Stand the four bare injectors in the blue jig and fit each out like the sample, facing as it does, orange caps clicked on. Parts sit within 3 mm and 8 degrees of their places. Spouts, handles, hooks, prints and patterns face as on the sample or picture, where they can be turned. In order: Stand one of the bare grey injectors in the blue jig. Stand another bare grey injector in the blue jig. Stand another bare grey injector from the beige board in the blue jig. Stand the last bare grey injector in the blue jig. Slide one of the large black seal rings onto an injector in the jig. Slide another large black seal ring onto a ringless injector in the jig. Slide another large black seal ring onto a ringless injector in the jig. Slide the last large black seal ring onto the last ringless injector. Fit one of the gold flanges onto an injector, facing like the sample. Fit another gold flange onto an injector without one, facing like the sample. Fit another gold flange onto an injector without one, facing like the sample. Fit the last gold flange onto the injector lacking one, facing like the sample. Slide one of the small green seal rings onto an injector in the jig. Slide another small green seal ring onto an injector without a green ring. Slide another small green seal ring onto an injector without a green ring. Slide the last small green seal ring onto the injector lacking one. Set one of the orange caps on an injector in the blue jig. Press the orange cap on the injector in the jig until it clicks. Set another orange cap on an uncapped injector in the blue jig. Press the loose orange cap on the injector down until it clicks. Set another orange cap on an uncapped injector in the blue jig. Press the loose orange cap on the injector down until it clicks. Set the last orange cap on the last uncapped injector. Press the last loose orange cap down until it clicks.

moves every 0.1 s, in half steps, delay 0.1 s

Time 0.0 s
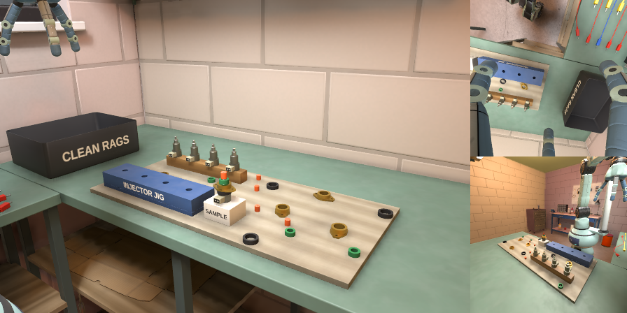C519 R400511458500600500439500579142t500418647i571541647m429541647e411447371

hold
B505501500
B518502500
B534504500
B543505500
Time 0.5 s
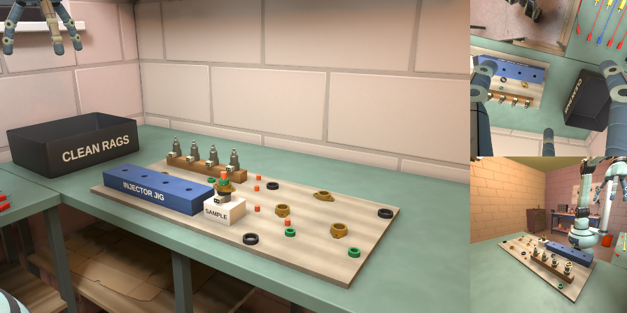C519 R401511459500600501439500579142t500418647i571541647m429541647e413447373

B541505499
B529504499
B513502500
hold
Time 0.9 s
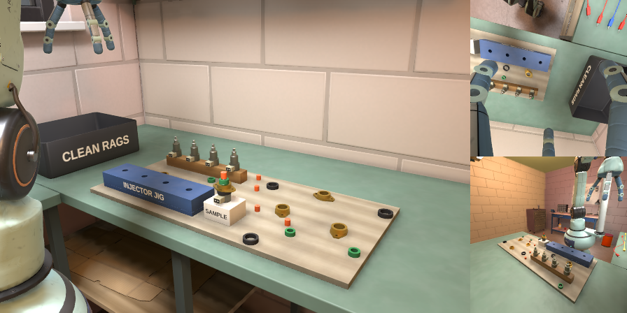C519 R416511473500600500439500579142t500418647i571541647m429541647e425447385

hold
hold
hold
hold
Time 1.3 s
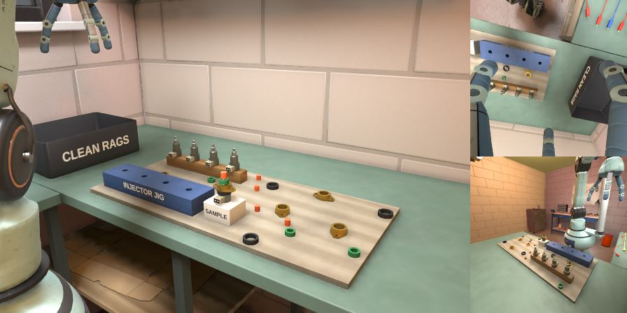C519 R414511472500600501439500579142t500418647i571541647m429541647e426447385

hold
hold
R513508502500496500500t500512500i490494500m510494500
R528520504500494500500
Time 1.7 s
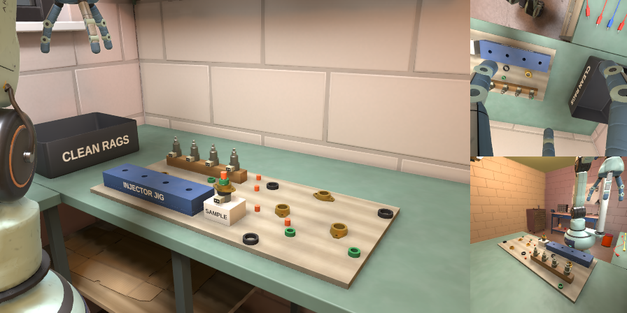C519 R415511472500600501439500579142t500419647i570541647m430541647e426447385

R542530505499490501500t500510499i491495499m509495499
R555538507500488500500t500507499i491495499m509495499
R561542507500486500500t500506500i490495500m510495500
R562544508500486500500t500505500i490494500m510494500
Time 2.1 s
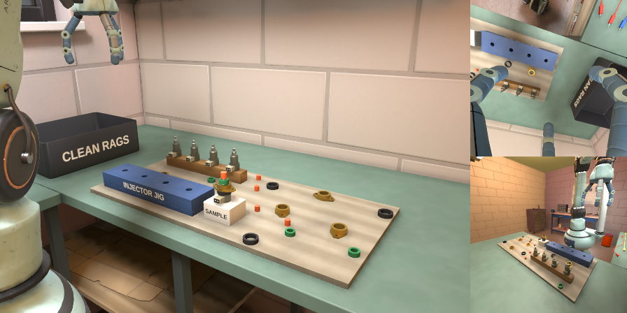C519 R423517473499600500434499575119t500432646i558534647m442534647e427447386

R563544507500486497500t500506500i489494500m511494500
R563544507500484497500t500507500i490494500m510494500
R563544507500484500500t500508500i490494500m510494500
R562544508500486500500t500508500i490494500m510494500
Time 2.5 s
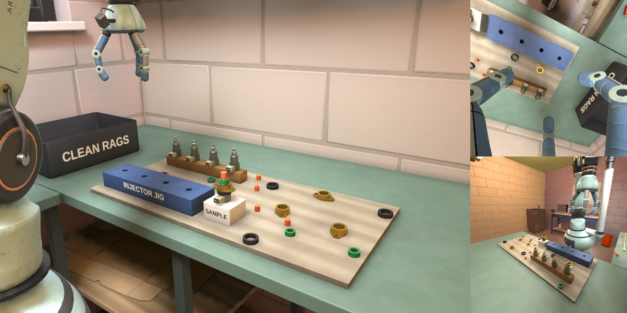C519 R437527475500600500425500566094t500440647i545526647m455526647e430448390

R565544508501486499500t500509500i490494500m510494500
R562542508501486499500t500509500i490494500m510494500
R563544507500484500500t500511500i490494500m510494500
R563544507500484500500t500512500i489494500m511494500
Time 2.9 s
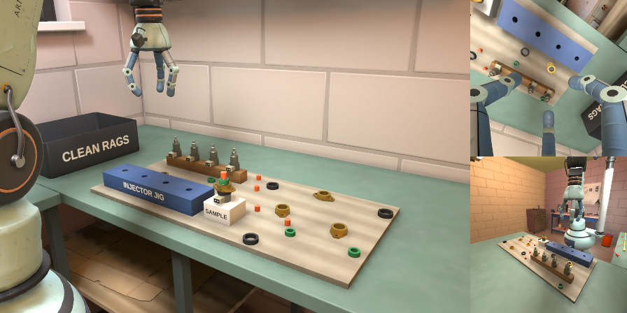C519 R453538477499600500417499556066t500452647i532519647m468519647e433451395

R565544508501486499500t500512500i490494500m510494500
R562544508500486497500t500512500i495497500m505497500
R561544507500486497500t500512500i496498500m504498500
R563544507501486499500t500501499i497498499m503498499
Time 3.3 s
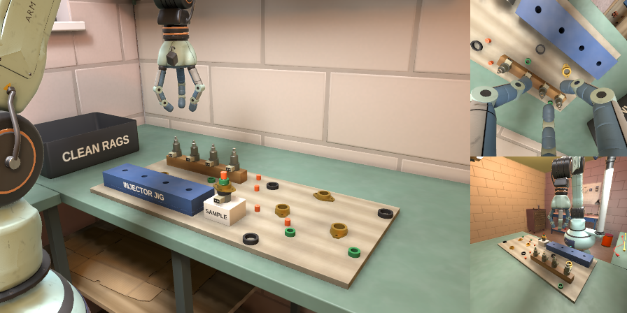C519 R467548479500600500412500547040t500468647i523513647m477513647e439454401

R565544508500484500500t500505498i490494496m510494496
R565544508500484500500t500502499i498499499m502499499
R563544507501486499500t500509498i493496497m507496497
R562544508501486499500t500513496i488493494m512493494
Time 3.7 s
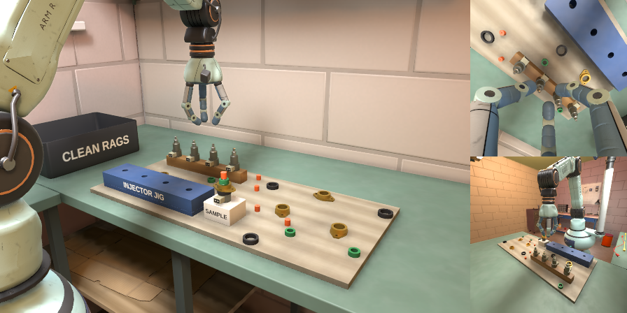C519 R482558480499600500407499536028t500473645i517510645m483510645e446460408

R559542508501486499500t500501502i505503502m495503502
R558542507500486500500t500498502i503502502m497502502
R549534506500488500500t500495503i510506504m490506504
R537524504500492497500
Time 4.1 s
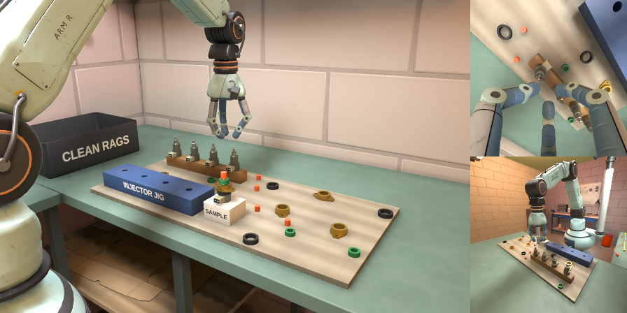C519 R495567482499600500403499526024t500477646i516509645m484509645e453467413

R520512501
Ri502501501m498501501
hold
hold
hold
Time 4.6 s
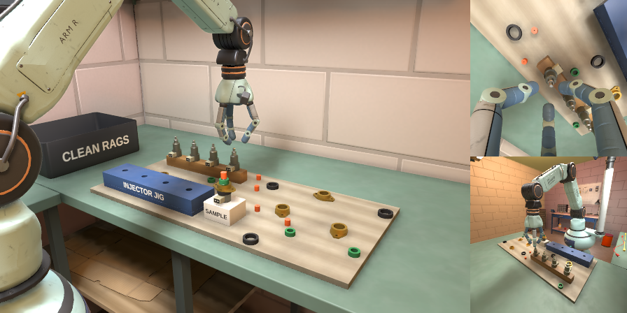C519 R498569482500600500403500523032t500476646i521512646m479512646e456470415

R496522498
R494546497
R497552497
R497548497
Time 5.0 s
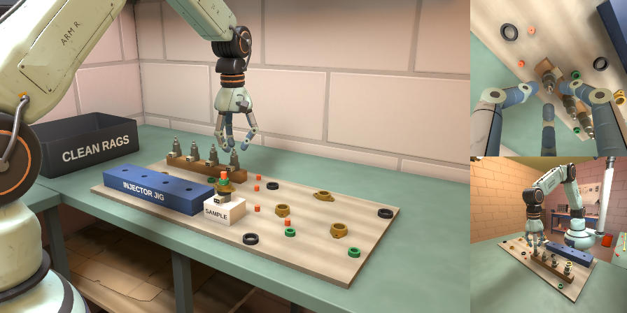C519 R498576482500600500403500523032t500476646i521512647m479512647e457471416

R499534499501500501500
R500520500
R500510500
R500504500
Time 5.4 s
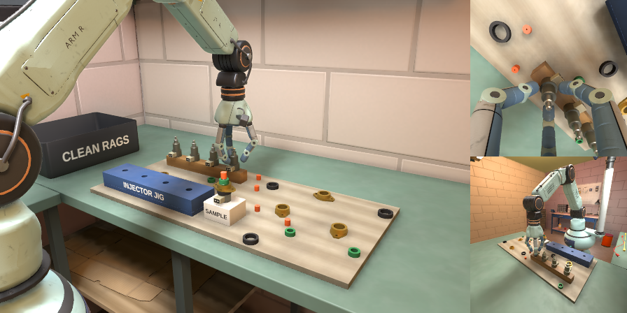C519 R498582482499600500403499523032t500476646i521512647m479512647e458474418

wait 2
Rt500505500i496498500m504498500
hold
Rt500505500i496497500m504497500
Rt500505500i496497500m504497500
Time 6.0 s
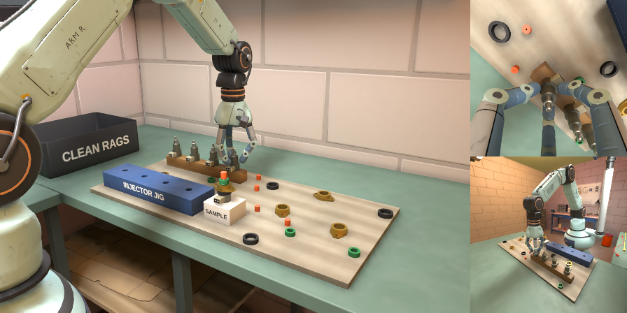C519 R498583482500600500403499523026t500480647i519511647m481511647e458474418

Rt500505500i496497500m504497500
Rt500505500i495498500m505498500
Rt500499500i499500500m505498500
Rt500502499i497498499m502499499
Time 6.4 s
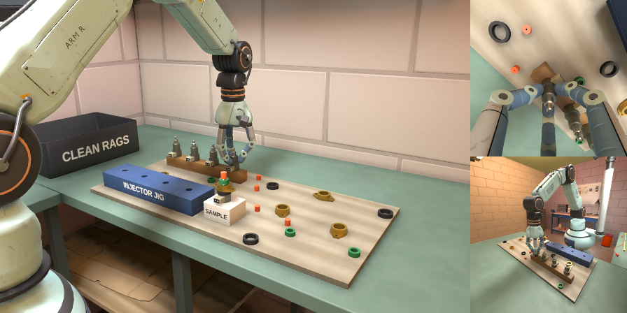C519 R498582482500600500403499523018t500484647i515509647m486508647e458474418

Rt500506497i493496496m505497496
Rt500507497i492495496m505497496
R500496500t500505498i494496497m504498498
R500476500
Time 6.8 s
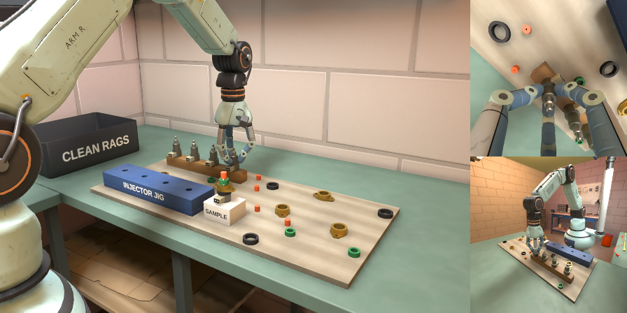C519 R498583482500600500403499523016t500484647i515509647m486507646e458474418

R500452500
R499430499m505497498
R497418494t500505498i494495497m506497497
R487432480t500506498
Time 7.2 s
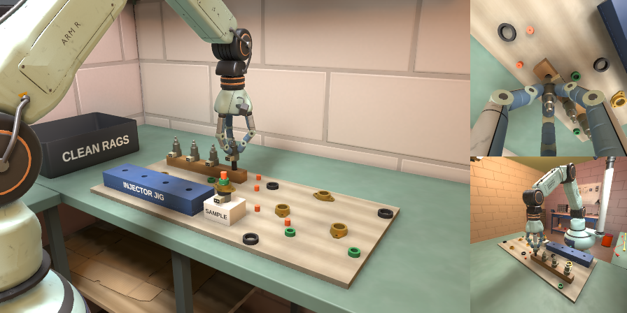C519 R498573482500600501403500523016t500484647i515509647m486507646e456471415

R475456464i493494496m507497497
R460488445
R448506428t500506497
R445514423
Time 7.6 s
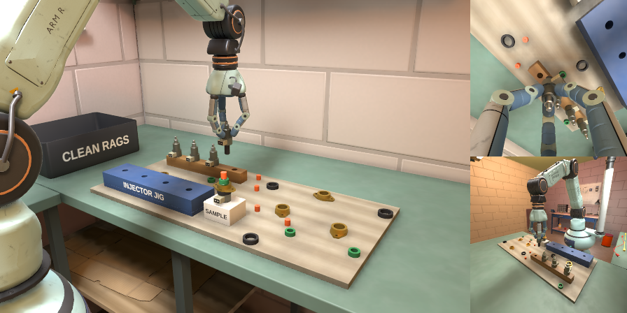C519 R492563474500600501403500523016t500484647i515508647m487507646e451462407

R444516421
R444518421
R445516423
R453514434
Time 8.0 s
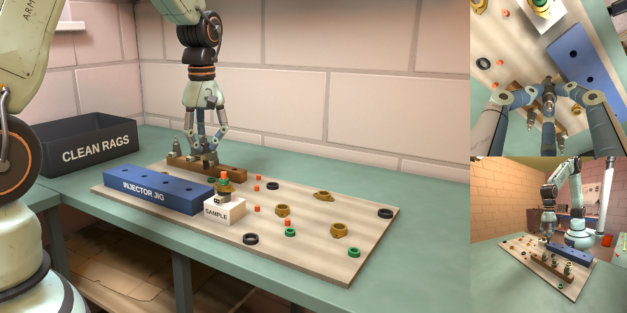C519 R481566459500600501403500523016t500484647i515508647m487508646e443453395

R467510452499502501500
R483506475
R496502493
hold
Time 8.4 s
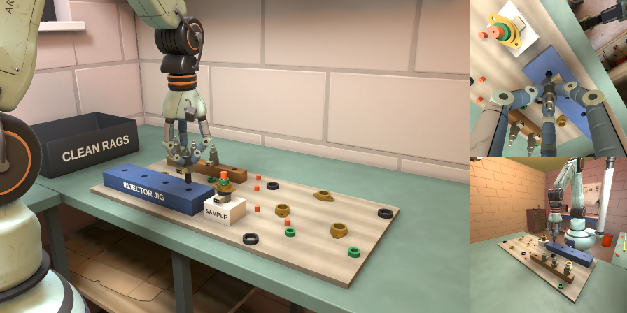C519 R472569446500600501403500524016t500484647i515508647m487508646e439450388

R500498500
Rm506496497
R500504500
R501510501
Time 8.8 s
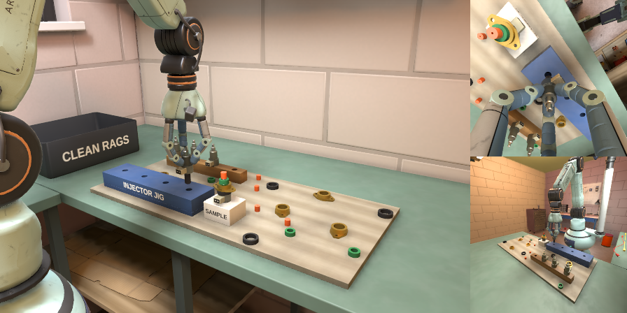C519 R472569445499600500403499524016t500484647i515508647m487507646e439450388

R501510501499498499500
R501510499
R500510500500500500500
R500512500
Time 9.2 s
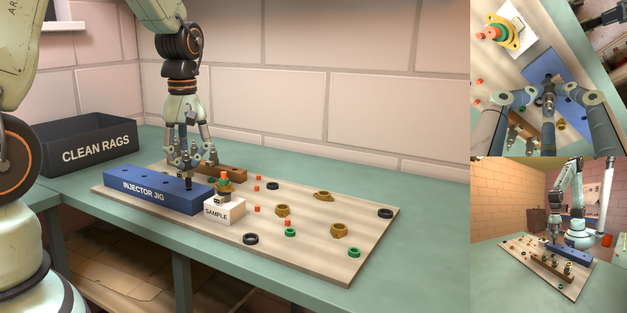C519 R472572445500600500403500523016t500484647i515508647m487507646e440450389

R500512500
R500510500
R500510500
R500512500
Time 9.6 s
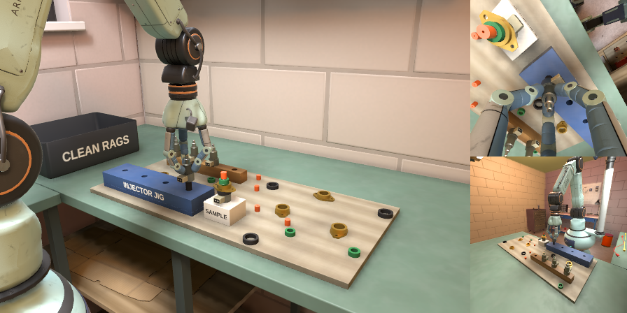C519 R472574446500600500403500524016t500484647i515508647m487507646e441451391

R500512500
R500510500
R500510500
R500510500
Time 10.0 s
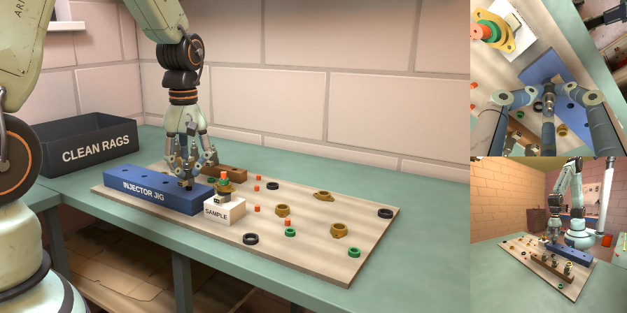C519 R472577446500600500403500524016t500484647i515508647m487507646e442452392

R500510500
R500510500
R500510500
R500512500
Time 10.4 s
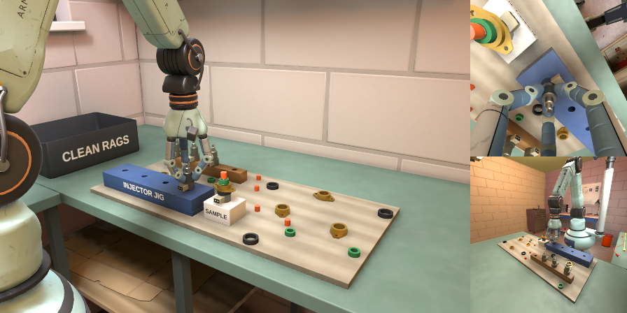C519 R472579446500600500403500524016t500484647i515508647m487507646e443453394

R500510500
R500498500
hold
hold
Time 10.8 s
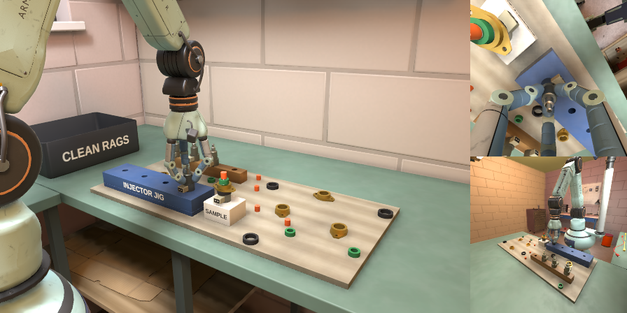C519 R472580445500600500403500524016t500484646i515508647m487507646e443453394

R500500500
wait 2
Rt500505498i494495497m504497498
Rt500502499i498498499m502499499
Rt500499500i501500500m499500500
Rt500497500i503502500m498502500
Rt500495500i504502500m496503500
Rt500492500i506504500m493504500
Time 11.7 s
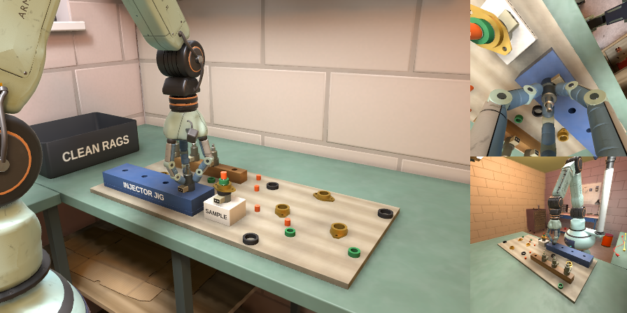C519 R472580446500600500403500524020t500482647i517510647m485508646e443453394

Rt500495500i504502500
Rm497502500
R500498500m499501500
R500476500
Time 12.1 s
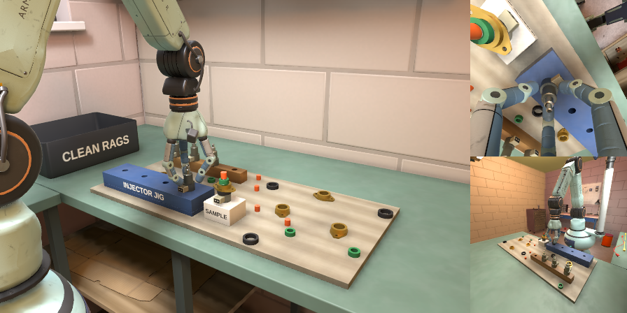C519 R472580446500600500403500524032t500476647i521512647m479512646e443453394

R500450503
R505430517500498500500
R510422537
R517448566499496501500
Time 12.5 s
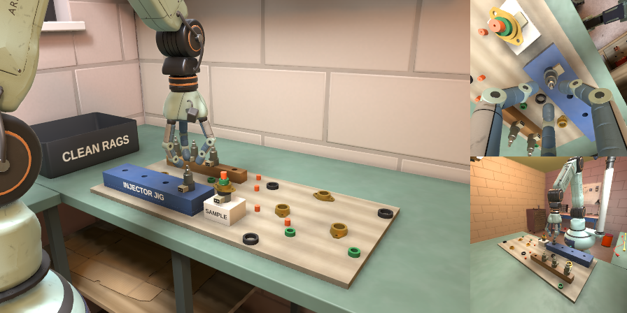C519 R473568448500600500403500523032t500476647i521512647m479512646e440450390

R523480590499494501500
R525506604500494500500
R525520604501494499500
R526526602501492499500
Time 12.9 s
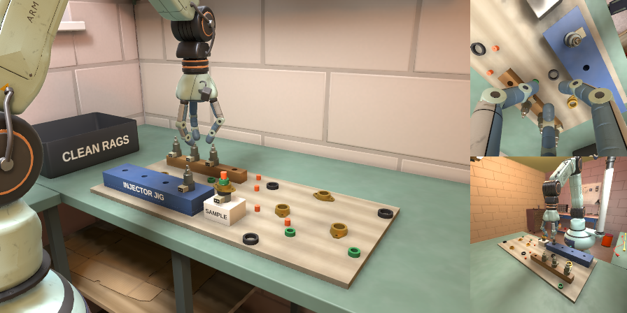C519 R478564468500600499402500519032t500476647i521512647m479512646e443455399

R527526600500492500500
R523524590503494500500
R517518569503496500500
R510510537
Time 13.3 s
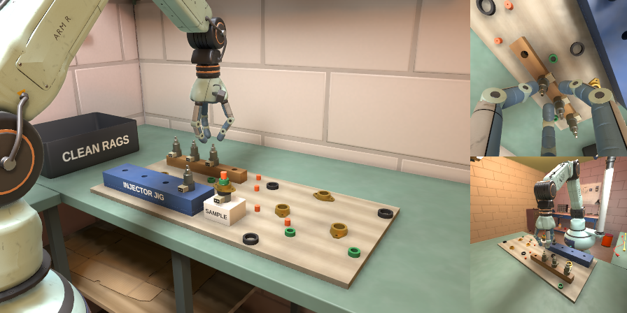C519 R483570488499600499401500514032t500476647i521512647m479512646e450468416

R504504513
hold
hold
R499522499
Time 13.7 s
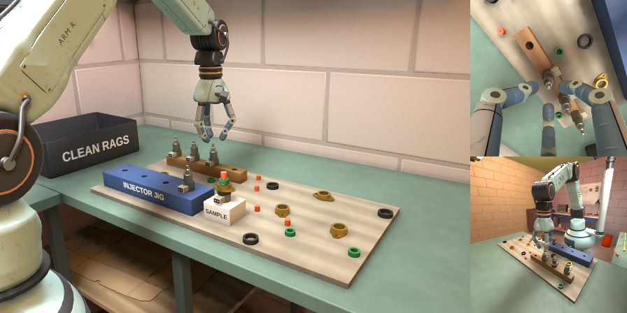C519 R484570492500600500401500513032t500476647i521512647m479512646e451471420

R499542499
R500546500
R500542500
R500532500
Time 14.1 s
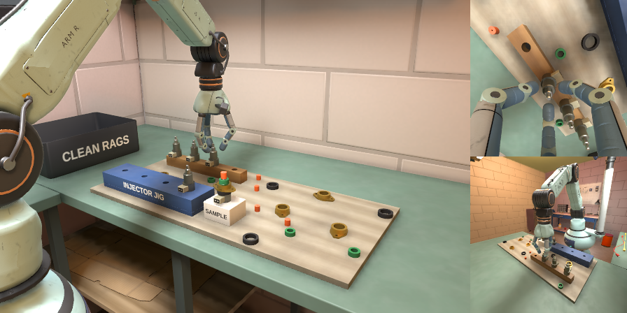C519 R484578492500600500401500513032t500476647i521512647m479512646e452473422

R500520500
R500510500
hold
hold
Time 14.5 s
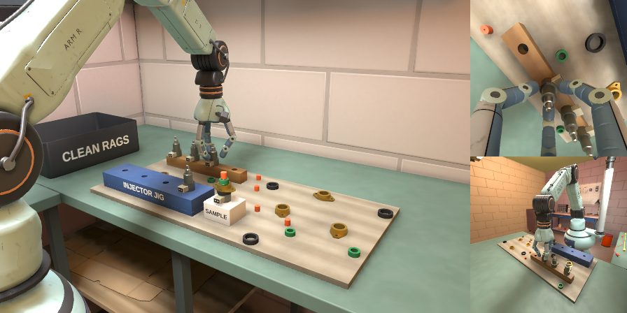C519 R484582492500600500401500513032t500476647i521512647m479512646e452475423

Rt500505500i495498500m504498500
hold
Rt500505500i495497500m504498500
Rt500505500i495497500m504498500
Rt500505500i495497500m504498500
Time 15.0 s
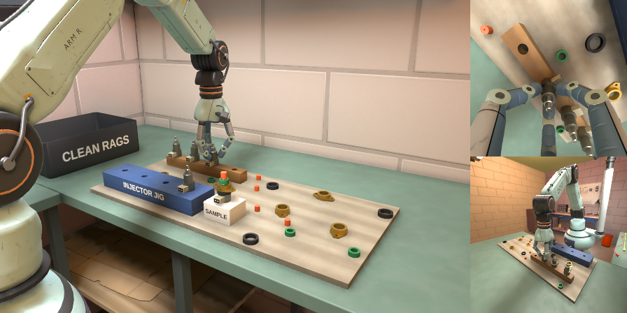C519 R484582492500600500401500513023t500481647i517510647m483510646e452475423

Rt500505500i495497500m504498500
Rt500500499i500499499m504497500
Rt500503499i496497498m503498499
Rt500507497i491494495m506496496
